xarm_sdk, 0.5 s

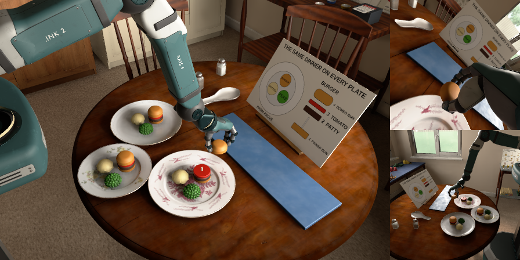R 629 -17 73, 1 0 -100, 100 -6 1, 49, tips 15 14 124, 24 78 125, 7 78 125. Base. Camera 115 -616 817, 43 62 -65, 82 -57 0
arm.set_servo_cartesian([629.2, -17.2, 73.3, 179.7, 0.0, 86.7])
arm.set_gripper_position(433)
arm.move_thumb(15.4, 13.9, 124.4)
arm.move_index(23.7, 77.6, 125.4)
arm.move_middle(6.5, 77.9, 124.9)
base.move(0.0, 0.0, 0.0)

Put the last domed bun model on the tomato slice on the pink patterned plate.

arm.set_servo_cartesian([553.0, -70.2, 83.1, 179.8, -0.1, 80.3])
arm.set_gripper_position(300)
arm.move_thumb(16.2, 29.5, 122.4)
arm.move_index(22.9, 69.9, 124.5)
arm.move_middle(6.5, 70.3, 123.1)
base.move(0.1, 0.0, 0.0)
